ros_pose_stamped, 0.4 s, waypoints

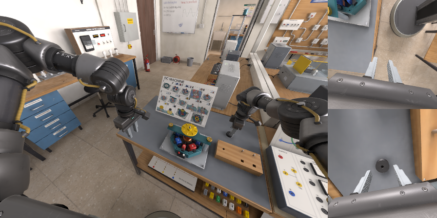R 676 -342 51, 0 1 -100, -94 33 0, 60. L 421 220 217, 0 1 -100, -94 34 0, 29. Base. Camera 134 16 631, 75 15 -65, 19 -98 0
right_pose: {position: {x: 0.6765, y: -0.3418, z: 0.0509}, orientation: {x: -0.578, y: 0.816, z: 0.003, w: 0.000}}
right_gripper: {position: 0.0603}
left_pose: {position: {x: 0.4213, y: 0.2201, z: 0.2169}, orientation: {x: -0.576, y: 0.817, z: 0.002, w: 0.002}}
left_gripper: {position: 0.0287}
base: {forward: 0.0000, left: 0.0000, turn_left: 0.000}

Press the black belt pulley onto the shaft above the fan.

right_pose: {position: {x: 0.6782, y: -0.3434, z: 0.0447}, orientation: {x: -0.578, y: 0.816, z: 0.000, w: 0.001}}
left_pose: {position: {x: 0.4208, y: 0.2206, z: 0.2166}, orientation: {x: -0.576, y: 0.817, z: 0.002, w: 0.001}}
